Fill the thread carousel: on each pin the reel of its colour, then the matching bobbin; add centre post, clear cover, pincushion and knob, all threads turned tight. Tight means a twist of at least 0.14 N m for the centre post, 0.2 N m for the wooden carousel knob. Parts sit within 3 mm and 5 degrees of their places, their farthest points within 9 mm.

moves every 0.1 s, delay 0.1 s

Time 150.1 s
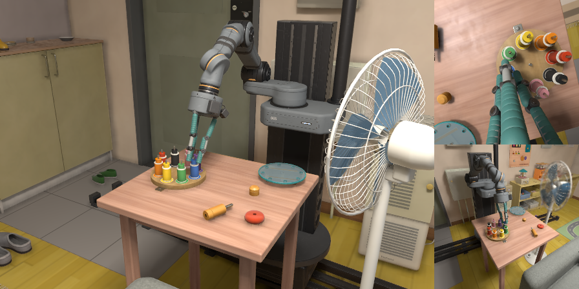C521 R481617524477592467403480512024e520531600

hold
R500499500500500500522
hold
R500500500
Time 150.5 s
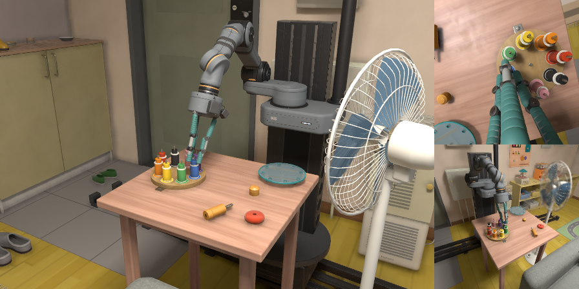C521 R481617524477592467403480512025e520531600

hold
hold
hold
R500498500
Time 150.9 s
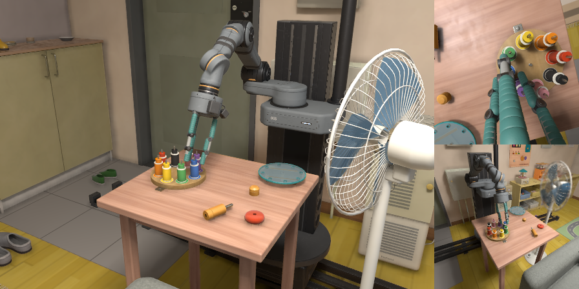C521 R481617524477592467403480512046e520531600

R500490499
R501482497499500501500
R505478489498502502500
R509479480497503503500
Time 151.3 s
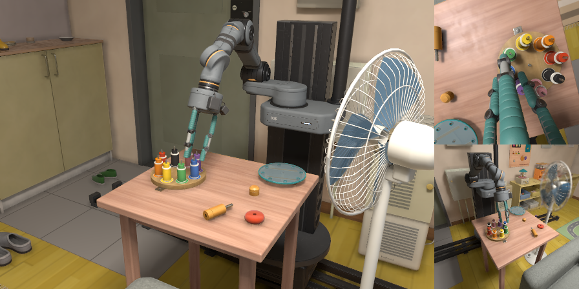C521 R481613524477591466403480512046e520529601

R514488467495505505500
R517498457494507506500
R519505452493508507500e517522469
R519510452492508507500e518528468
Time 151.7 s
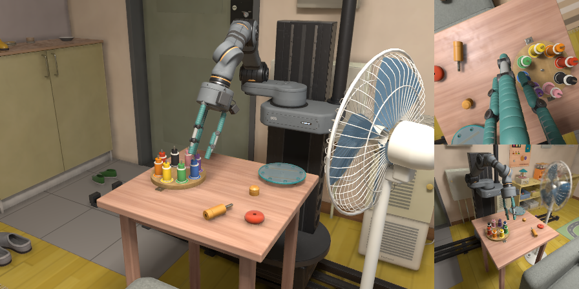C521 R487607511468587462405475520046e525531594

R519514455492508507500e519533469
R519517455492507507500e518534466
R518520456492507507500e518536465
R516520459493507507500
